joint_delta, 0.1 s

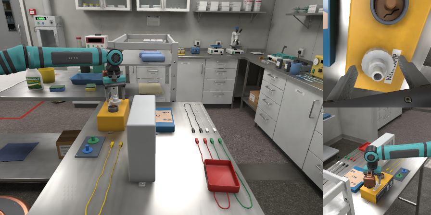R joints -24 13 81 0 86 -83, 727 298 994, 0 0 -100, -96 -29 0, 74. Base. Camera 789 -829 1398, 15 91 -38, 99 -16 2

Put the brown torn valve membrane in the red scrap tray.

R503490465503520662500 B500500500
